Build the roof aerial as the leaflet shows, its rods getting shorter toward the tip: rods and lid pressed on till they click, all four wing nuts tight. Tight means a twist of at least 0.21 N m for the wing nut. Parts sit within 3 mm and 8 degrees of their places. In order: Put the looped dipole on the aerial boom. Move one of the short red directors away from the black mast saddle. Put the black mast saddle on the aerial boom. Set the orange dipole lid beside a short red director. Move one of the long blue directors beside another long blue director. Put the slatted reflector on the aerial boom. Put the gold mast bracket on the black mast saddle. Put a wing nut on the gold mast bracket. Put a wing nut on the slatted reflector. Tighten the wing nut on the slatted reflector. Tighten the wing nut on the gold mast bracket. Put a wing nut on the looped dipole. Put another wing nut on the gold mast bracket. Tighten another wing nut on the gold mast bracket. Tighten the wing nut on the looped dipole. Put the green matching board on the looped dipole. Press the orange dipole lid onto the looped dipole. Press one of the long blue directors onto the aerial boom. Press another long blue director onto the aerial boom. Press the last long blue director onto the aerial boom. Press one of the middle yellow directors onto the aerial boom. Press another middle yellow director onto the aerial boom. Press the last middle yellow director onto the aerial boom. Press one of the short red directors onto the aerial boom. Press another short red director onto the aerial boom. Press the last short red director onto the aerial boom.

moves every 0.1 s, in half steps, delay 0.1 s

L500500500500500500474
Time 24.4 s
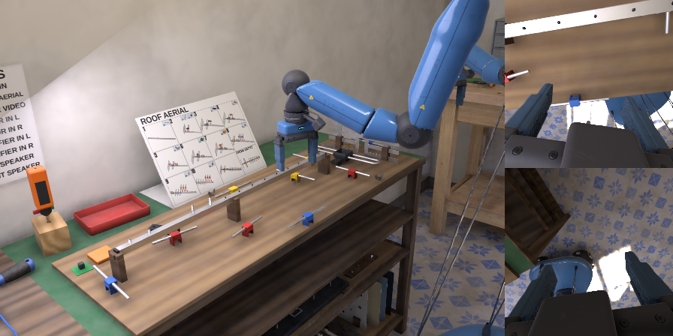C522 R682627694500600500589500546094e700581617 L525627561500600500589500546094e594593529

L505500509502500502500
L511502520503498505500
L521506540501494504500
L532508560500492500500
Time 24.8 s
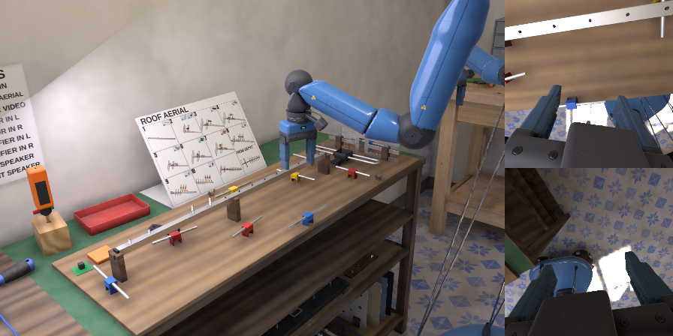C522 R682627694500600500589500546094e700581617 L527628564498600501588501547068e596593529

L545512581499492496500
L554514597499490496500
L559516606500488498500
L560516610500486498500
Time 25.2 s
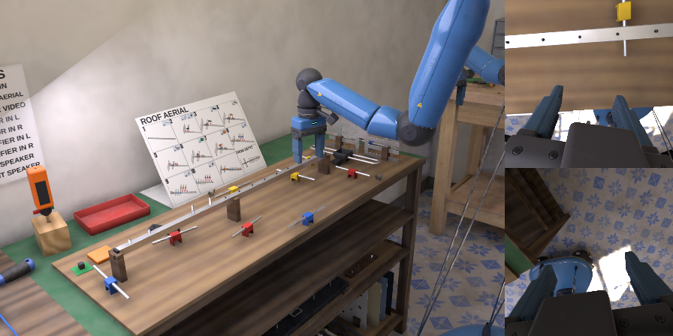C522 R682627694500600500589500546094e700581617 L537631583500600500585501553068e597593533

L560514610500486498500
L560514612502488500500
L560516612502488500500
L560516612502486498500
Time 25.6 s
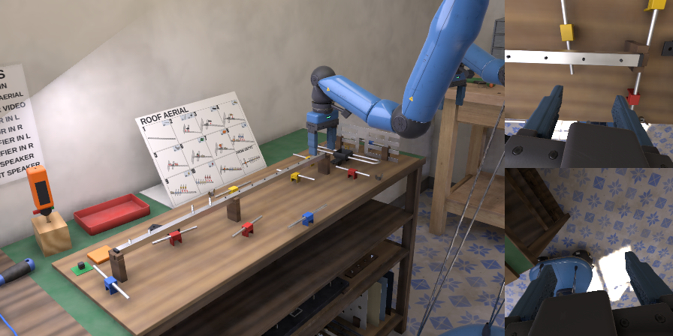C522 R682627694500600500589500546094e700581617 L550634607500600499579501561068e597591543

L560514610502486498500
L560514610502488500500
L558516609502488500500
L555518603502488500500
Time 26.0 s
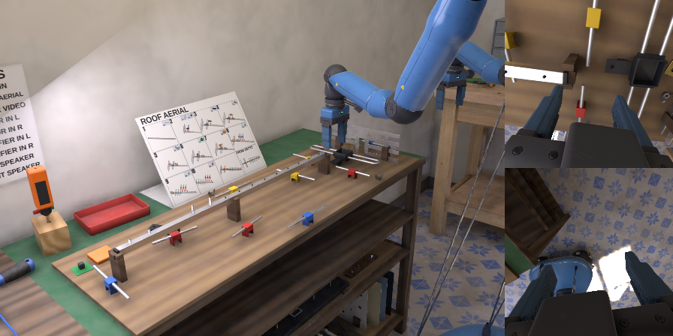C522 R682628694500600500589500546094e700581617 L564638632500600499572501569068e597586557

L548518587502490500500
L535520567502492498500
L523518545502494498500
L512514524
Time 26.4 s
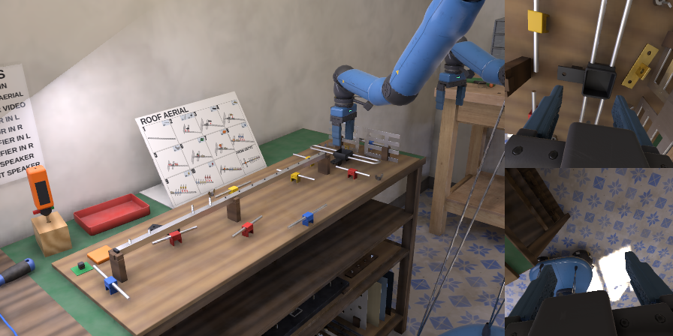C522 R682628694500600500589500546094e700581617 L574643649500600499567500574068e598577572

L503508509
R500498498 L500502502
hold
hold
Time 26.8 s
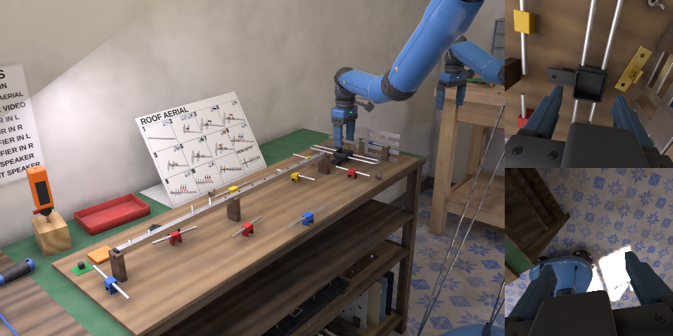C522 R682627694500600500589500546094e700581617 L575645651500600500567500574068e598575575

L500502500
L500510500
L500520500
L500534500
L502546500
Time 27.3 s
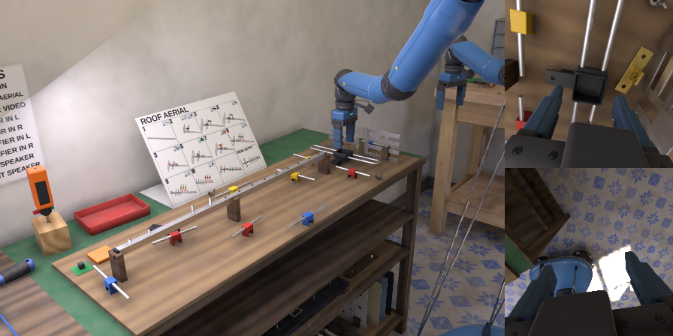C522 R682627694500600500589500546094e700581617 L575647651500600500567500574068e598574576

L502540500
L500526500
L500512500
hold
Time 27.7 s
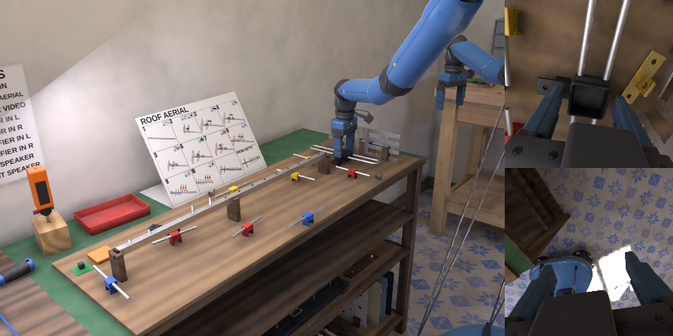C522 R682627694500600500589500546094e700581617 L575655651500600500567500574068e597572578

hold
hold
L500500500500498500460
L500500500500498500460
L500500500500500500460
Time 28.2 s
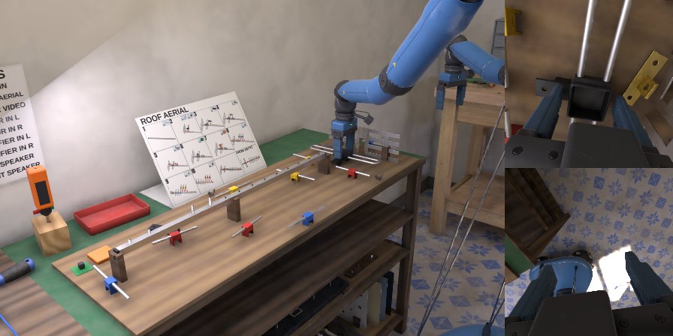C522 R682627694500600500589500546094e700581617 L575656651500600500566500575068e597572579

hold
L500498498500500500460
L500498500500500500490
L500498500500500500490
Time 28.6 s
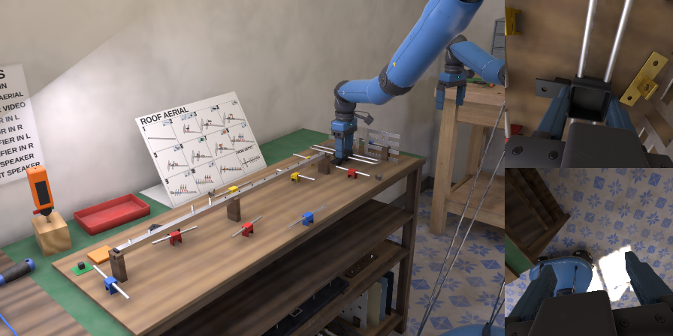C522 R682627694500600500589500546094e700581617 L575656651500600500566500575049e597572579

L500490500500500500490
L500478500
L498456498
L497436493
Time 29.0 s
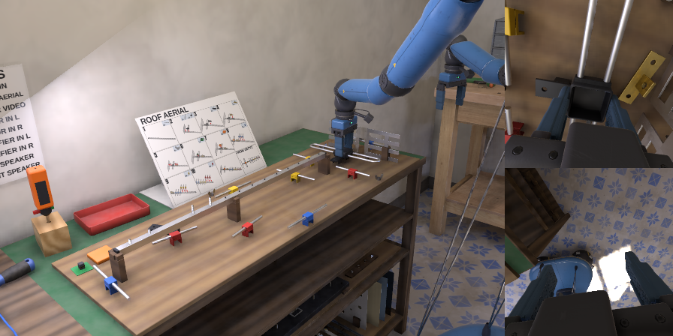C522 R682627694500600500589500546094e700581617 L575654652500600500566500575049e597572578

L489426480500504502500
L479426460500506502500
L463440435500510500500
L450456414498514502500
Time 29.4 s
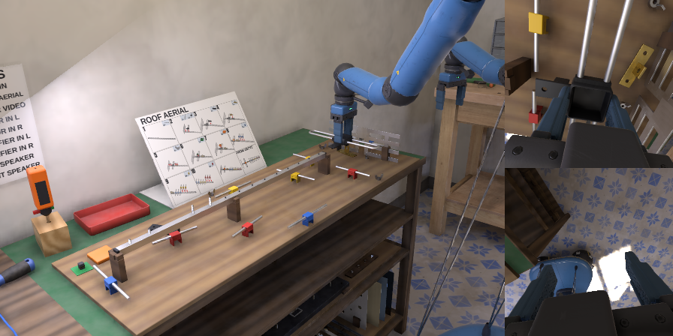C522 R682628694500600500589500546094e700581617 L572638647499600501568500573049e598578571

L440472398498516502500
L436480389500518502500
L435484385500518502500
L435484385499518504500
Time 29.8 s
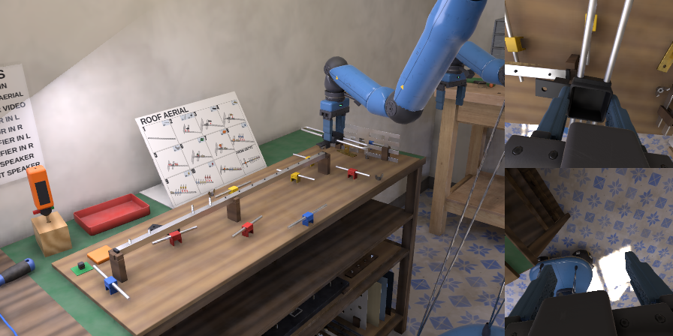C522 R682627694500600500589500546094e700581617 L560631626499600501577500564049e597586555

L435484385499518504500
L436484389500518502500
L442486403500516502500
L451490417500514502500
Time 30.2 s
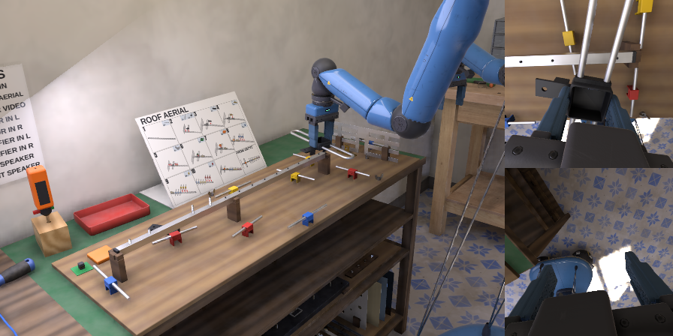C522 R682627694500600500589500546094e700581617 L546627602497600503585501553049e597591541

L466494439500510502500
L478496462500506502500
L489496482
hold
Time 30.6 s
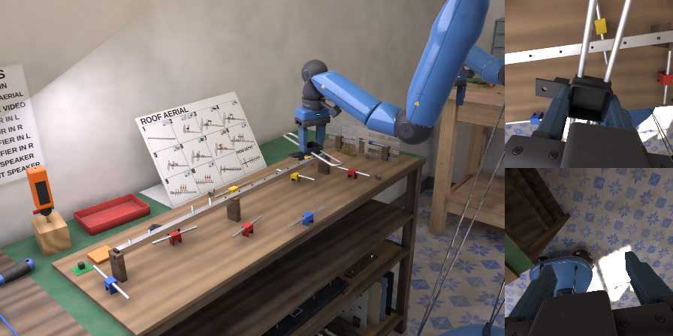C522 R682627694500600500589500546094e700581617 L538626588496600504589502546049e597592536

hold
hold
B500501500
B500505501
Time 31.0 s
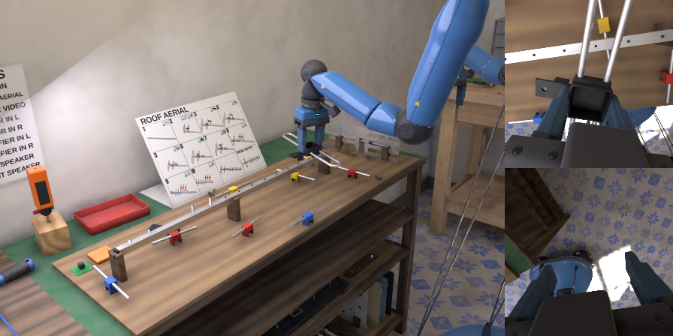C522 R682627694500600500589500546094e700581617 L537625587496600503589502546049e597592535

B501511503
B501517505
B501523507
B501528508
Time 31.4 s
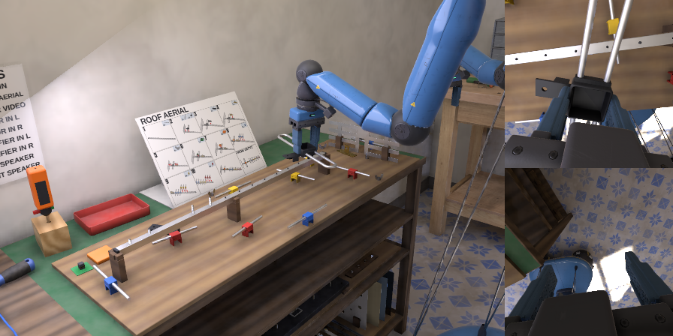C522 R676628692500600500588500547094e695581616 L532625584496600503588502547049e593592533

B502533509
B502537511
B502542512
B502547513
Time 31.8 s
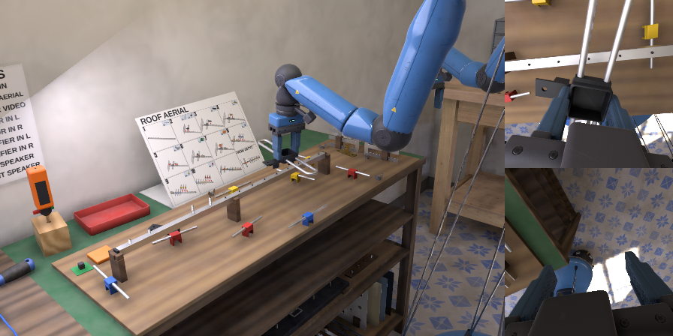C522 R656628686500600500587500549094e679581610 L516625573496600503587502550049e580592525

B502551514
B502554516
B503557517
B503560517
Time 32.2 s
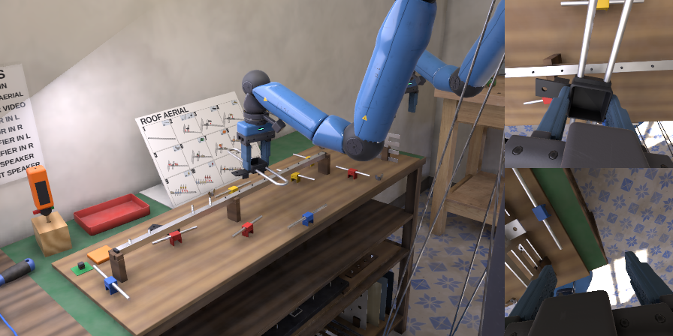C522 R628628675500600500585500553094e656581601 L493625555496600503584502554049e560592511

B502562517
B502563518
B503565519
B503565519
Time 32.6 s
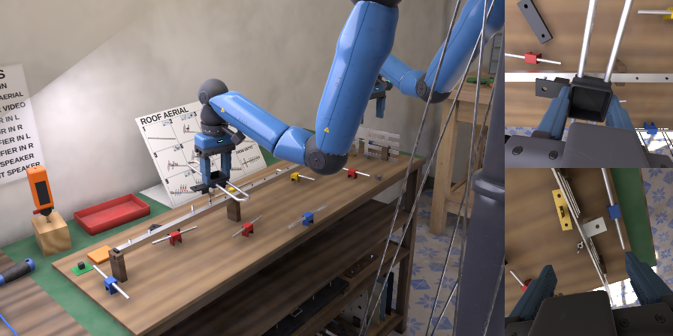C522 R595628661500600500582500558094e627581588 L467625534496600503581502558049e536592493

B503565518
B503565518
B503565518
B502563518
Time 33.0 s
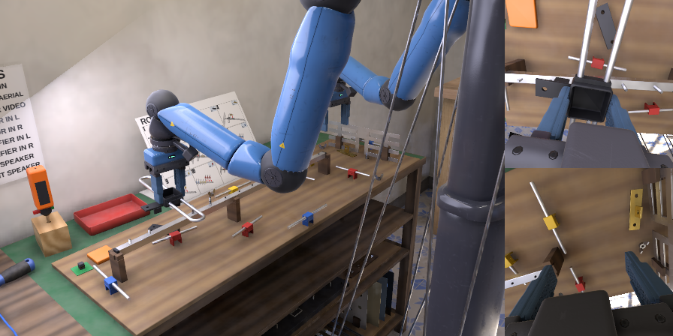C522 R561628643500600500578500562094e597581573 L440626509496600502578502563049e511592473

B502561518
B503559517
B503556516
B502553515
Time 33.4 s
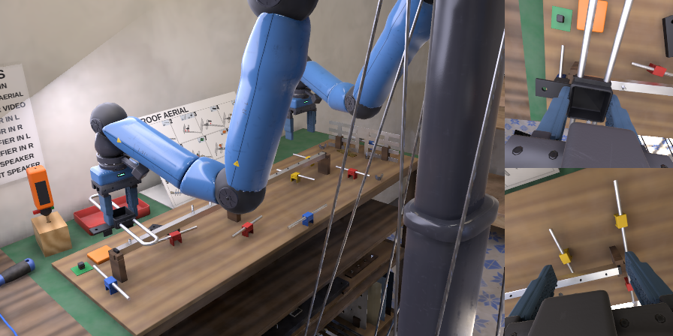C522 R530627625500600500575500567094e570581557 L417626485495600502574502567049e490592453

B502549514
B502545513
B502541512
B502536510
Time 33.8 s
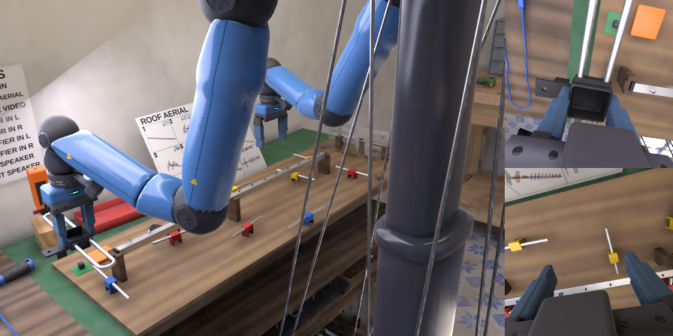C522 R506627610500600500572500570094e548581543 L399626465495600502571502570049e473592435

B502531509
B501526507
B501520506
B501514504
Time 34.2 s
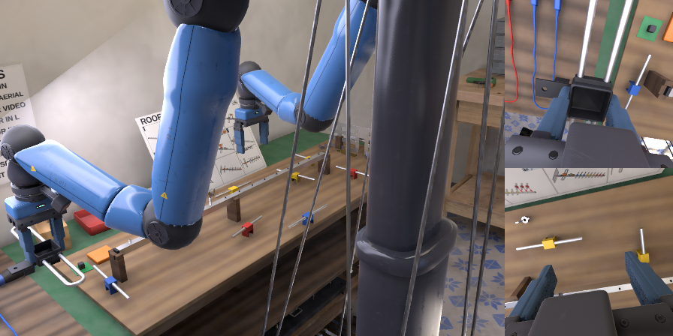C522 R493627600500600500570500571094e535581534 L389626453495600502570502572049e463592424

B501509503
hold
hold
hold
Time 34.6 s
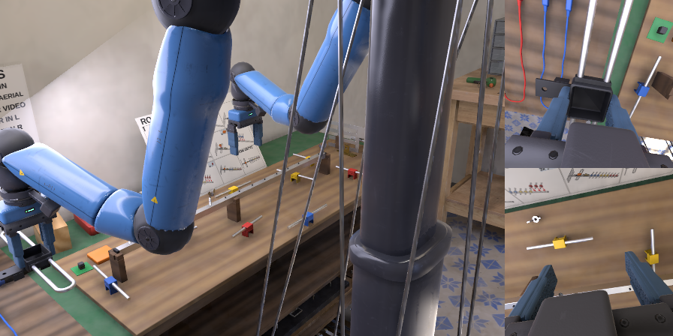C522 R489627598500600500569500572094e531581531 L386626450495600502569502572049e460592420

hold
hold
hold
R490498486500494500460
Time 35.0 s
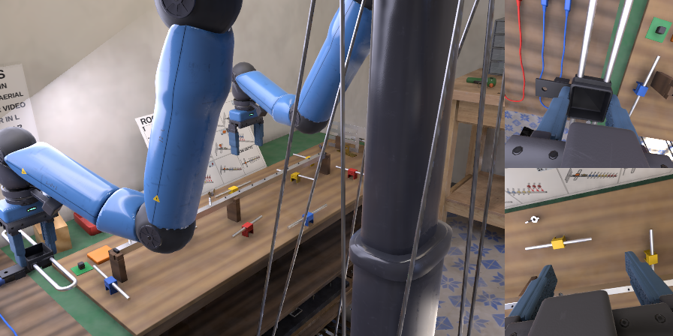C522 R489627598500600500569500572094e531581531 L387625450495600502569502572049e460592420

R482500473500488500460
R470500452500478500460
R457500434500470500500
R442500413500462500500
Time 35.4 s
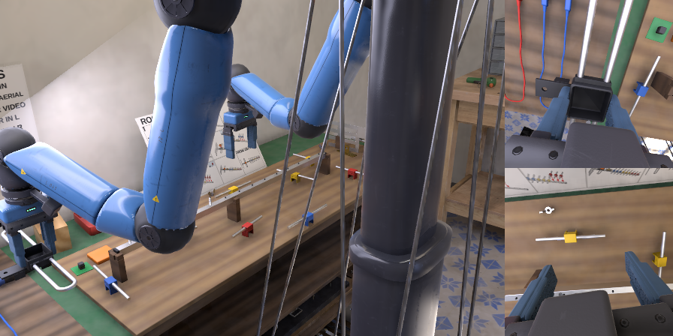C522 R484627590500600500560500580087e530583527 L387625450495600502569502572049e460592420

R432500399500454500460
R429500394500452500460
R429500394498452500463
R429500394498452500500
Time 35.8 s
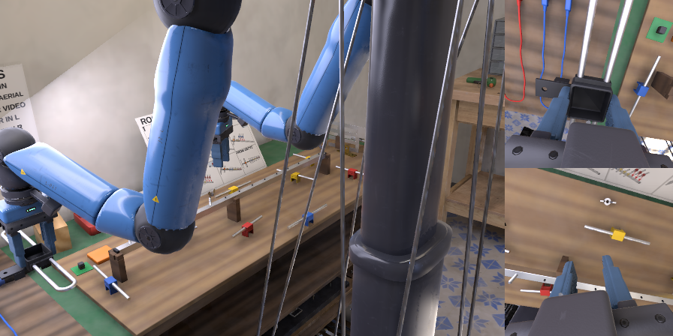C522 R469628568500600501529499596029e527586517 L387626450495600502569502572049e460592420

R429500394498452502500
R431500393498452502500
R429500392500452500500
R429500394500452500500
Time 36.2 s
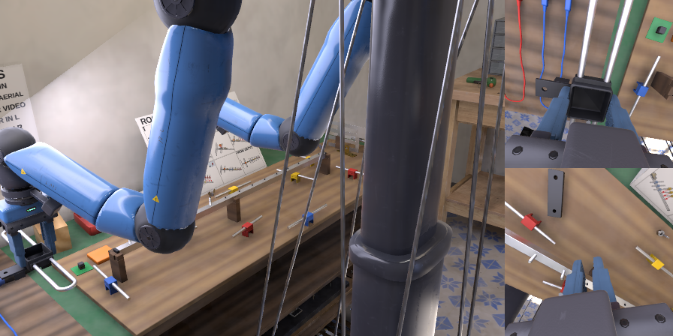C522 R453628545500600500492500600014e523587509 L387625450495600502569502572049e460592420

R429502396498452500500
R432506401498454502500
R439514408500458502500
R452530427500466502500
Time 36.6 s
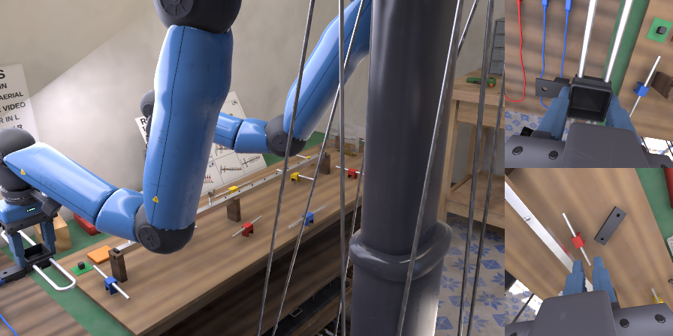C522 R438629522501600500457500590014e514584502 L387626450495600502569502572049e460592420

R464546447500476502500
R481556470498486500500
R492558488
R496546497500498502500
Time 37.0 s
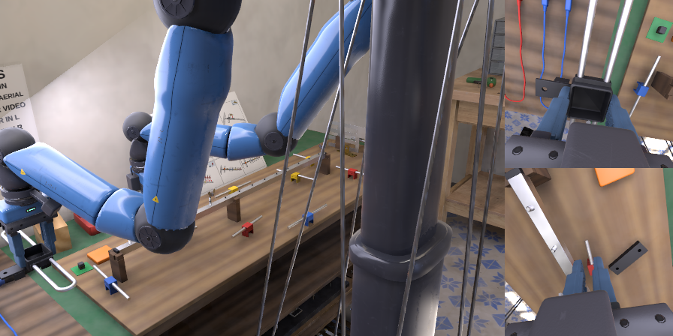C522 R431640512501600500443501582014e509582498 L387625450495600502569502572049e460592420

R500530500
R502514502
R502504502
hold
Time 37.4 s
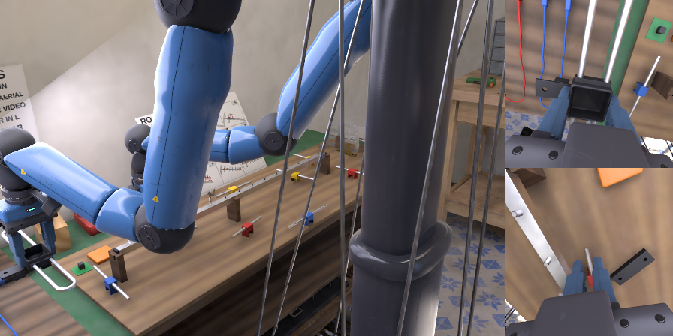C522 R431646512500600500442500582014e509582497 L387625450495600502569502572049e460592420

hold
R502508500500502500500
R504520501
R504536503500502500500
R504544503
